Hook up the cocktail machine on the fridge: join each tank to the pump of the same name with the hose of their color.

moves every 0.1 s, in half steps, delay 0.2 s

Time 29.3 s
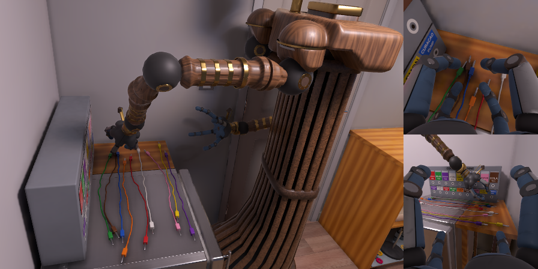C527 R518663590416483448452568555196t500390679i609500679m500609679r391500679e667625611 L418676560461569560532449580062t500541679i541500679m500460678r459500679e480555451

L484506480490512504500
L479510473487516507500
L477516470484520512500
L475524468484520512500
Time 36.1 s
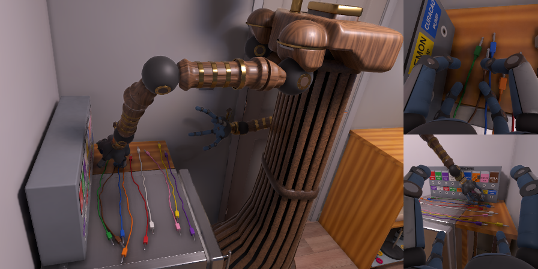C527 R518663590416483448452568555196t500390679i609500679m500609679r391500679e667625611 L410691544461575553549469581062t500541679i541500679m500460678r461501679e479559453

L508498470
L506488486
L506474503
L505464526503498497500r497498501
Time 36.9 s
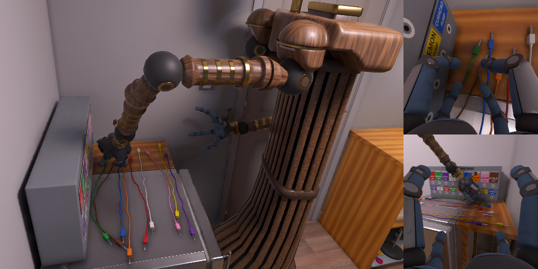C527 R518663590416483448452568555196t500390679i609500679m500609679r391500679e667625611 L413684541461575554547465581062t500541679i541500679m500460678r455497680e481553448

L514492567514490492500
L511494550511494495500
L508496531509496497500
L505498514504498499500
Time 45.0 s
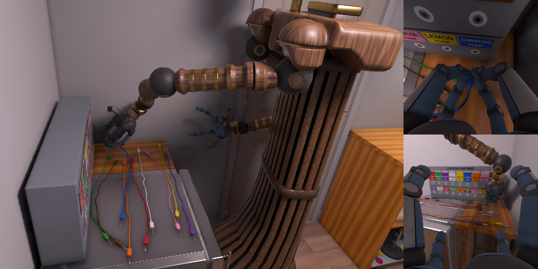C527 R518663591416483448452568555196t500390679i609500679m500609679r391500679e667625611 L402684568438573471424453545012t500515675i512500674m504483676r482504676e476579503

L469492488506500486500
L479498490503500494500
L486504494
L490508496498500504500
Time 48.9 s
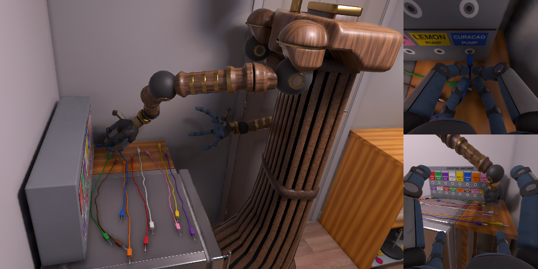C527 R518663591416483448452568555196t500390679i609500679m500609679r391500679e667625611 L401688568426564479437445555018t500518678i518500678m500480678r481500678e476582502

L499498496m500504500r504500500
L490498493t500498499i497500499m500503499r503500499
L483498491t500499500i499500500m500501500r501500500
L480498491501500499500t500500501m500502500r501500500
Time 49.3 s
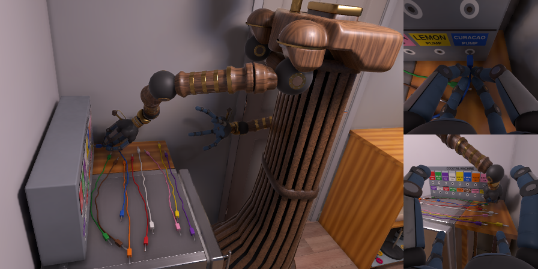C527 R518663591416483448452568555196t500390679i609500679m500609679r391500679e667625611 L400688568426564479437445555011t500514679i515500679m500484679r485500679e476582502

L479498490t500501500
L473498487t500502501i503504502
L469500485t500503501
L465500484t500504502i506506503m501503499
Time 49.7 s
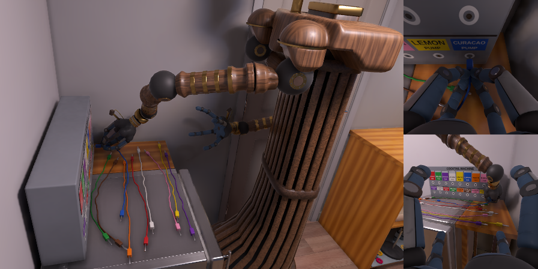C527 R518663591416483448452568555196t500390679i609500679m500609679r391500679e667625611 L398687568426564479437446555008t500511677i511495677m499484679r486500679e476582501

L466500485t500505503i507507504m502504499
L476500487t500506503m502505498
Lt500507504i509508505
Lt500508505i510509506m502505498
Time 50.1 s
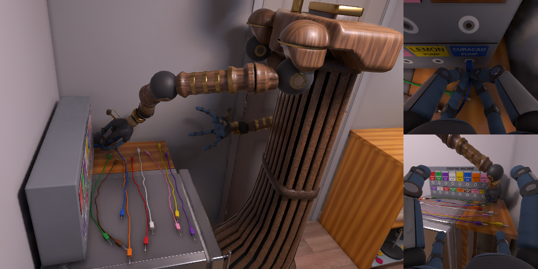C527 R518663591416483448452568555196t500390679i609500679m500609679r391500679e667625611 L395687567427565479437446555007t500510676i510493676m499484680r486500679e476582501

Lt500509505i510510506
L489502491t500516505i517511506m502500498r495500500
L509504497t500524505i525512506m502492497r489500500
L524502502t500524503i530513505m502489497r488500500
L528496504t500506499i528511505m500490501
L521490502499502501500t500495498i517505503
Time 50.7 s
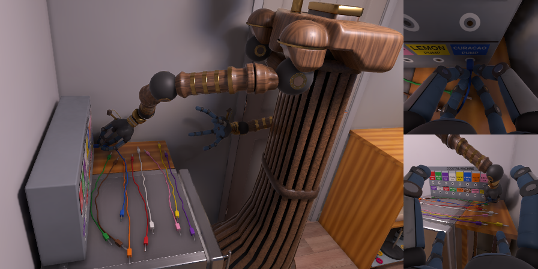C527 R518663591416483448452568555196t500390679i609500679m500609679r391500679e667625611 L396688567426564479437446555023t500525681i515498677m500483678r482500678e476583501

L518490502500508500500t500492498i495495499
L517486500500516500500i488492497e493476479
L520482501499524499500t500498499i488494498
L524478499500530497500
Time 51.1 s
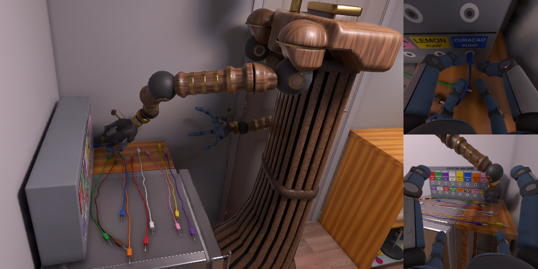C527 R518663590416483448452568555196t500390679i609500679m500609679r391500679e667625611 L400687568426564481438446557036t500529680i539506681m501473679r473500679e476581499

L528478495500536497500
L527474491501538499500
L527474485501538499500e501472422
L526478478500538497500e507482408
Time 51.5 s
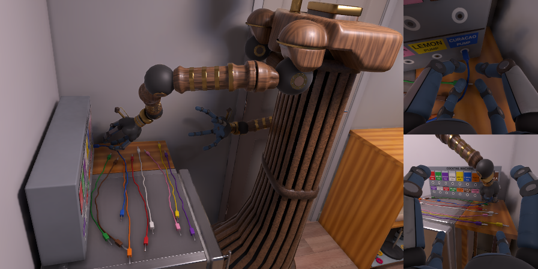C527 R518663591416483448452568555196t500390679i609500679m500609679r391500679e667625611 L405683568424565498452447570034t500527679i527500679m501473679r473500679e474573489

L522478474500538497500e511478407
L518482469501538499500e512468420
L514484465501538499500e515464425
L511486462500538497500
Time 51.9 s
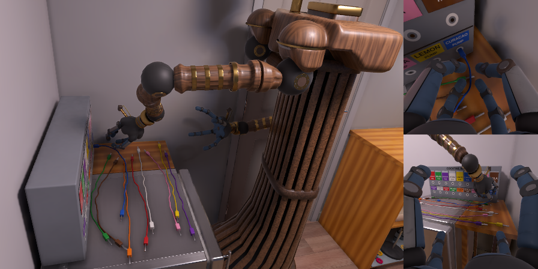C527 R518663590416483448452568555196t500390679i609500679m500609679r391500679e667625611 L411678565427566519473447581034t500527679i527500679m501473679r473500679e475567471

L510490461500538497500
L508492462500538497500t500505500i505500500m499495500r495500500
L507492461500540497500t500511500i511500500m499490500r490500500
L504492460499540499500t500513500i513500500m500487500r487500500
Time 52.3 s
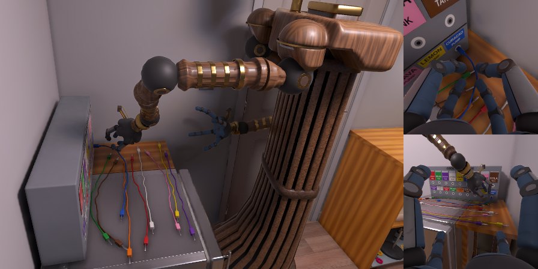C527 R518663590416483448452568555196t500390679i609500679m500609679r391500679e667625611 L413675559435567536494448585034t500527679i527500679m501473679r473500679e478559455

L502492459500538500500
L504496460500538497500
L504498460500538497500t500501500m500498500
L500502462499538499500
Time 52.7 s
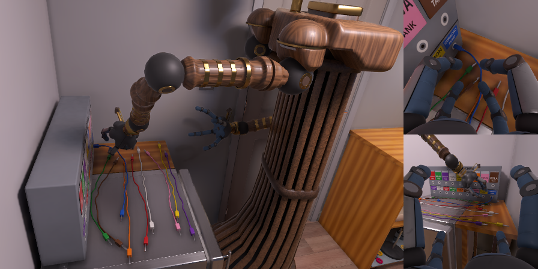C527 R518663590416483448452568555196t500390679i609500679m500609679r391500679e667625611 L415674550451568555522449583059t500540679i539500679m500461679r461500679e483554444

L500510465499538499500
L499516476500536500500
L497522491500534500500
L497522503499528499500
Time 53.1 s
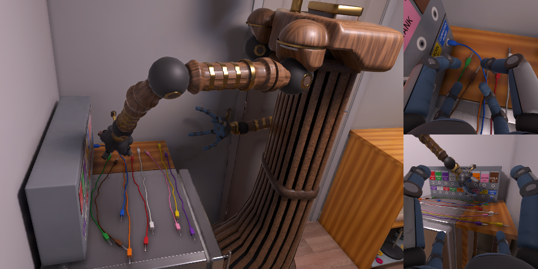C527 R518663590416483448452568555196t500390679i609500679m500609679r391500679e667625611 L416675542470569566544449574062t500541679i540500679m500460679r459500679e487556437

L498516507499518499500
L501510507500510500500
hold
hold
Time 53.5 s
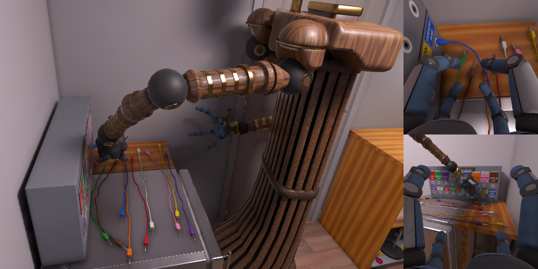C527 R518663590416483448452568555196t500390679i609500679m500609679r391500679e667625611 L416679542485569570558449563062t500541679i540500679m500459679r459500679e486563438

hold
hold
L500506517500506500500t500495500i494500500m500505500r505500500
L499514531500512500500e482514539
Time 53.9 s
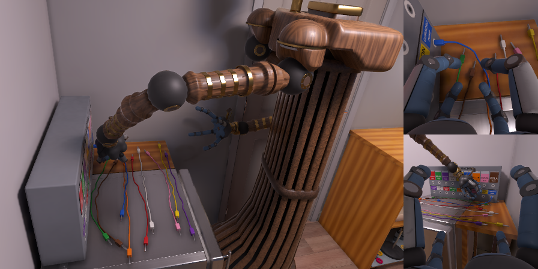C527 R518663590416483448452568555196t500390679i609500679m500609679r391500679e667625611 L416680542486569571560449562062t500541679i540500679m500459679r459500679e486564439

L498526538497514500500t500495500i494500500m500505500e480526546
L498536535497516500500t500495500i495500500m500505500r505500500e488548539
L501542521500510500500t500495500m500505500r505500500e497560523
L500540508501504501500t500498499i496500498m500503499r502500499
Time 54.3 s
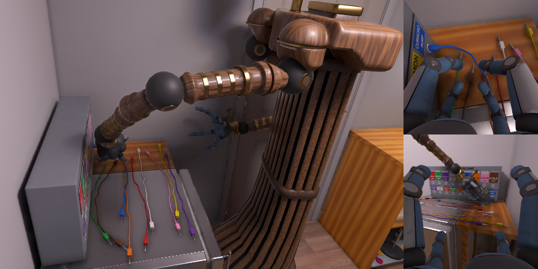C527 R518663590416483448452568555196t500390679i609500679m500609679r391500679e667625611 L415683547491570571564449558052t500536679i535500679m500464679r464500679e483568445

L503532500t500495498i492500497m500508497r507500498
L501520499t500497500i497500500m500503500r502500500
L501512499t500493501i493500501m500507501r507500501
L503510500t500491501i491500501m500509501r509500501
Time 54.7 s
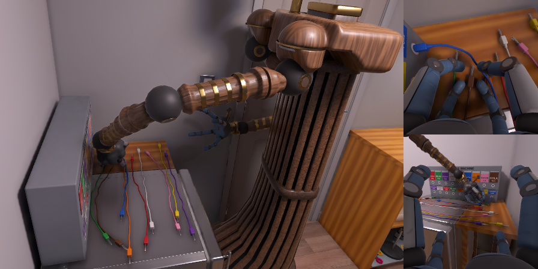C527 R518663590416483448452568555196t500390679i609500679m500609679r391500679e667625611 L415693550495569572567449554042t500531678i529500678m500470678r468500678e483579449

L503508497t500489500i488500500m500512500r511500500
L502506496t500495500i494500500m500506500r510500500
L502502496t500495500i495500500m499499500r499499500
L501500499t500499499i497500498m498504498r503498498
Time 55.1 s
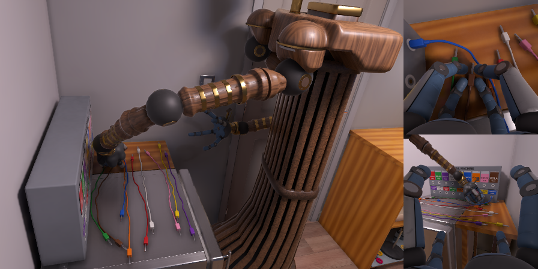C527 R518663590416483448452568555196t500390679i609500679m500609679r391500679e667625611 L416695550495569572567449554022t500521679i520500679m501479679r478501679e483581449

L501500499t500496497i493500495m498509495r507498495
Lt500495496i491500494m498512494r511498494
L501492499
L503482497
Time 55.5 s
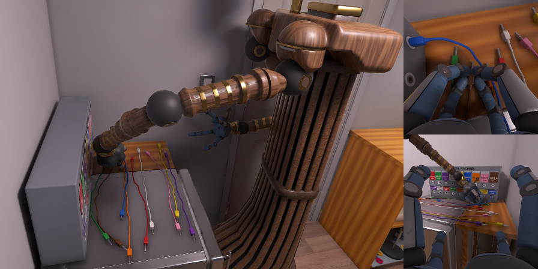C527 R518663590416483448452568555196t500390679i609500679m500609679r391500679e667625611 L415696549495569572567449554015t500516677i514500677m502481678r480503678e483582448

L503472494t500501501i501500501m496505498r504496499
L503464492t500503502i504500502m496502499r501495500
L503456489
L502454487t500499499i499500499m497506497r506496497
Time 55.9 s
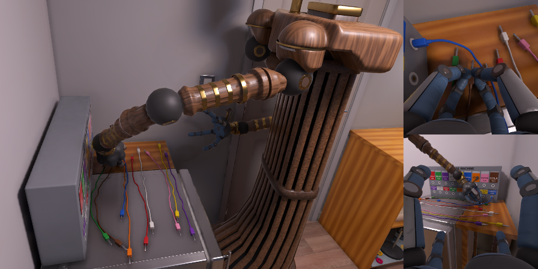C527 R518663590416483448452568555196t500390679i609500679m500609679r391500679e667625611 L415693548495570572567449554011t500514676i510500675m504484677r482504677e483579447

L503464492t500496498i494500497m497510495r509497495
L502476496e499480499
Li496500498
L500496500t500501501i501500501m497505498r504496498
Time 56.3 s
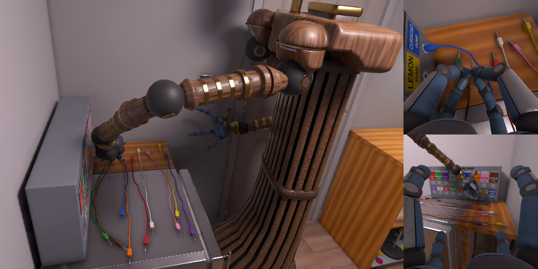C527 R518663590416483448452568555196t500390679i609500679m500609679r391500679e667625611 L416684546495570572567449554011t500514676i511500675m503483678r482504678e484572443

Lt500503502i504500502m497501499r501495500
Lt500503501
Lt500499499i498500499m496506497r506496497
Lt500496498i494500497m497510495r509497495
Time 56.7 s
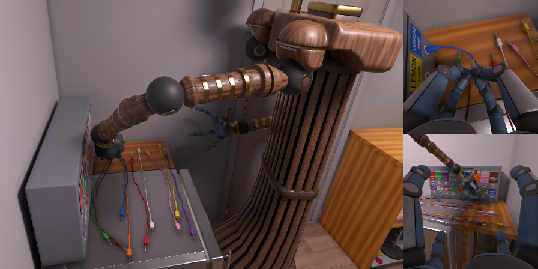C527 R518663590416483448452568555196t500390679i609500679m500609679r391500679e667625611 L416683546495570572567449554011t500514677i511500675m504483678r482504677e484570443

hold
hold
Lt500503501i503500501m496502499r501496499
L503492503i503500502r501496500
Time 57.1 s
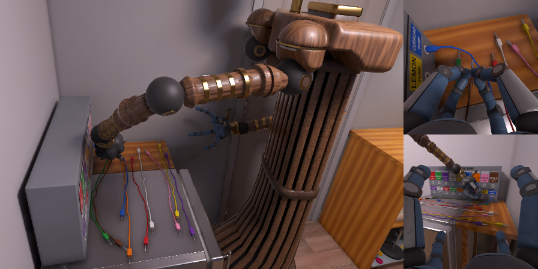C527 R518663590416483448452568555196t500390679i609500679m500609679r391500679e667625611 L416683545495569572567449554010t500513676i510500675m504484677r482504677e484570443

L503480511500496500500i502500501r502496499
L502472517500490500500t500498499i497500498m497508496r508496496
L504472521499480499500t500496498i494500497m498510495r510497495
L502474523497472500500i495500497
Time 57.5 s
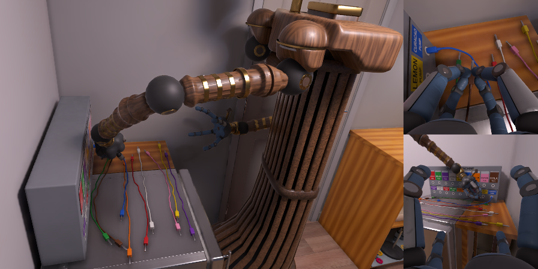C527 R518663590416483448452568555196t500390679i609500679m500609679r391500679e667625611 L416682546495569572567449554013t500516677i513500676m503483678r480503678e484568443

L504480521499468501500
L505482520499464501500t500503501i503500501m496502499r502496499
L505482520500462500500t500503502i504500502r501496500
L502482520500464500500t500502501i502500501r502496499
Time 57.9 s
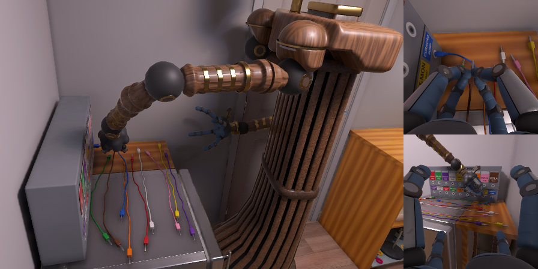C527 R518663590416483448452568555196t500390679i609500679m500609679r391500679e667625611 L415676551480570568554450567010t500513676i510500675m504484677r482504677e483559444

L504484518497464500500t500497499i497500498m497508496r508496496
L504482521497464500500t500496498i494500497m497509495r510496495
L502482523499464501500m497509495e487464551
L502484520499464501500
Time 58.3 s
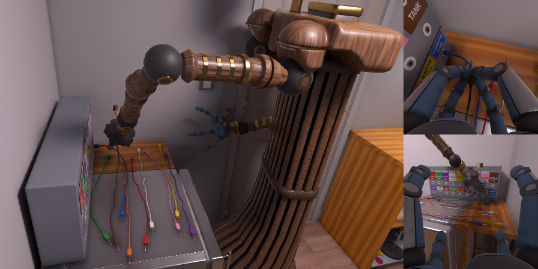C527 R518663590416483448452568555196t500390679i609500679m500609679r391500679e667625611 L415673554464570561536450579014t500516677i513500676m503483678r481504678e481548451

L501484518499464499500t500503501i503500502m497502499r502496499e489480552
L501482518499464499500i504500502r501496499e492490538
L501484521499464501500t500502501i503500501r502496499e492508527
L501484521499464501500t500497499i497500498m497508496r508497496e491528520
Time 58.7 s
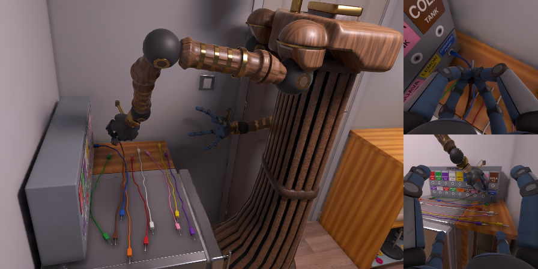C527 R518663590416483448452568555196t500390679i609500679m500609679r391500679e667625611 L415669558449571548512450586010t500513676i510500675m503483677r482504677e478541462

L501484521499462499500t500496498i494500497m497510495r510497495e491542514
L498484521499462499500e491544517
L497484520499464501500
L494482520499464501500t500500499i498500499m496506497r506496497
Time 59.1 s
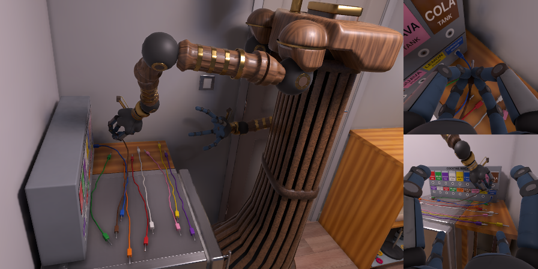C527 R518663590416483448452568555196t500390679i609500679m500609679r391500679e667625611 L414665563437572529484451586011t500514676i511500675m504483677r482504677e476546466

L491482520500464500500t500503502i503500502m496501500r501496500
L491484520500464500500t500503502
L487486515500462500500t500500501i500501500m496505498r505496498
L484486512500462500500t500496498i495500497m497510495r510497495
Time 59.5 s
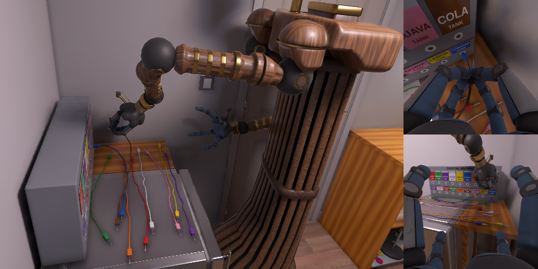C527 R518663590416483448452568555196t500390679i609500679m500609679r391500679e667625611 L412662566432573511461452578012t500514676i511500675m504483678r482504677e474550476

L480488508500464500500
L477490505499466501500
L476494501499468499500t500500499i498500499m496507496r506496497
L473494498500474500500t500503502i503500502m496502499r501496500
